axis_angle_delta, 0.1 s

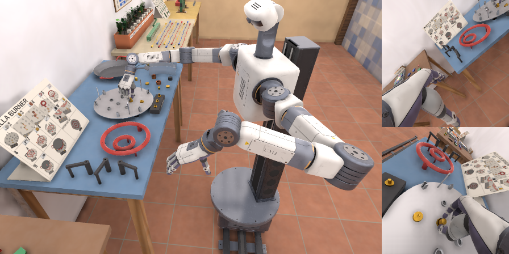R 672 -342 51, 0 0 -100, 49 87 0, 9, tips 16 30 124, 15 64 126, 6 45 69, -10 41 62, -22 40 56. L 420 410 223, 0 0 -100, -94 34 0, 96, tips 15 12 123, 21 -106 124, 4 -106 125, -13 -107 122, -28 -104 102. Base. Camera 489 931 819, -11 -77 -63, -99 14 -1

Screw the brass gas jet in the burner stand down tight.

right position: 0.0 0.0 0.0; gripper: 0.6; thumb: -1.2 0.3 0.0; index: 1.0 -0.3 0.0; middle: 0.0 0.0 -0.1; ring: 0.0 0.0 0.0; little: 0.0 0.0 0.0
left position: 0.0 0.0 0.0
base: 0.0 0.0 0.0
